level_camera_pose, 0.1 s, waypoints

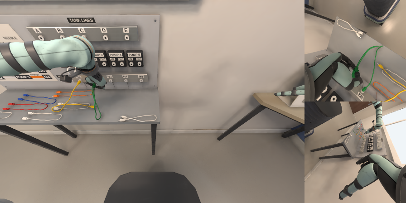R 442 226 211, 12 89 45, -97 0 26, 60, tips 13 -11 103, 13 89 104, 5 36 63. L -278 317 369, -70 64 32, -71 -69 -16, 3, tips 15 -28 90, 15 -50 91, 6 -38 52. Base. Head 0 43. Camera 1380, 0 76 65, 100 0 0
R611556303512589545403500526060t500500500i500500500m500500500 L431579342430564532429431484003t500500500i500500500m500500500 B500500500 E500500

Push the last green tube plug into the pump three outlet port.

R610556303512588545403500526061i501500500m500499500 L431579356431559541433426495000t501487494i502511494m500501501 B500501500 E500499
